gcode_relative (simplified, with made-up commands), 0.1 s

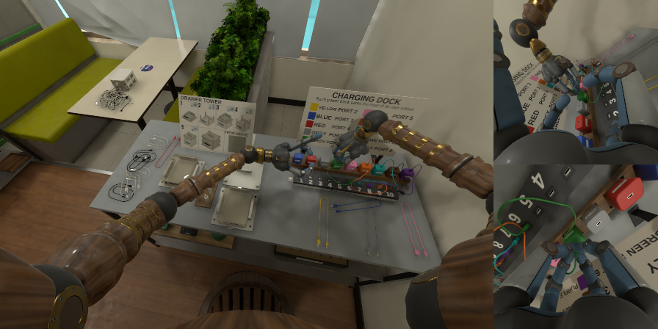R 709 -479 111, 16 1 -99, 97 -17 15, 1, tips 0 -10 178, 13 2 178, -2 11 179, -13 -2 179. L 625 -292 209, -10 -100 0, -100 10 0, 40, tips 0 30 163, 146 0 157, 0 -30 163, -144 0 159. Base. Head 0 54. Camera 110 -4 886, 58 0 -81, 0 -100 0

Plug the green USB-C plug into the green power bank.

T1 G91 G1 X0.0 Y0.0 Z-2.3 A0.3 B-0.2 C-0.1 S0.0
T1 M100 (index) 2.0 -0.9 0.0
T1 M100 (middle) 0.0 0.9 0.9
T1 M100 (ring) -1.0 0.0 0.1
T2 G91 G1 X0.0 Y0.0 Z0.0 A0.0 B0.0 C0.0 S40.4
